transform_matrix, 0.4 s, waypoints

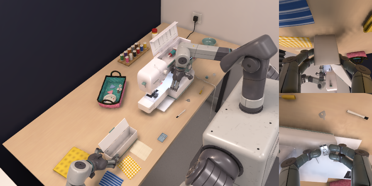R 520 -332 87, 11 3 -99, -20 98 0, 17, tips 0 -19 129, 12 15 131, -12 15 131. L 547 228 54, 7 -80 -59, 99 0 11, 49, tips 0 35 145, 12 -32 146, -12 -30 147. Camera 19 583 1072, 47 -54 -70, -79 -61 -6
right matrix: -0.973 -0.203 0.107 0.520 -0.201 0.979 0.026 -0.332 -0.110 0.004 -0.994 0.087; gripper: 0.017; thumb: 0.000 -0.019 0.129; index: 0.012 0.015 0.131; middle: -0.012 0.015 0.131
left matrix: 0.089 0.994 0.071 0.547 0.598 0.004 -0.802 0.228 -0.797 0.113 -0.593 0.054; gripper: 0.049; thumb: 0.000 0.035 0.145; index: 0.012 -0.032 0.146; middle: -0.012 -0.030 0.147

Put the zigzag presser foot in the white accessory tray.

right matrix: -0.973 -0.203 0.106 0.520 -0.201 0.979 0.028 -0.332 -0.110 0.006 -0.994 0.086; gripper: 0.005; thumb: 0.000 -0.013 0.130; index: 0.012 0.007 0.131; middle: -0.012 0.007 0.131
left matrix: 0.089 0.994 0.071 0.547 0.595 0.004 -0.804 0.228 -0.799 0.113 -0.591 0.054; gripper: 0.034; thumb: 0.000 0.003 0.134; index: 0.012 -0.005 0.138; middle: -0.012 -0.004 0.138
